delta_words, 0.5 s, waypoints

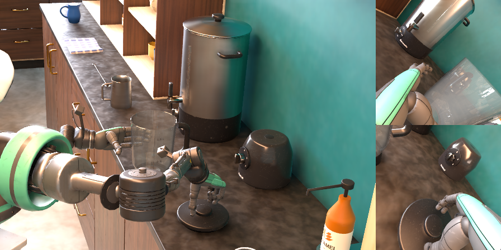R 101 962 1482, 0 100 -1, 64 1 77, 72, tips 15 3 124, 24 90 125, 6 90 125, -10 41 66, -22 39 60. L -101 906 1721, 85 9 -51, -51 -1 -86, 96, tips 15 36 106, 21 -130 107, 4 -130 108, -13 -131 105, -30 -124 85. Camera 1011, 3 43 90, 100 -6 0

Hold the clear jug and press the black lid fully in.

R down 14 near 1 tipaway 0 open 1t500500500i500500500m500499500r500500500l500500500 L right 42 down 5 near 25 tipaway 0t499500500m500500500r500500500l499499498
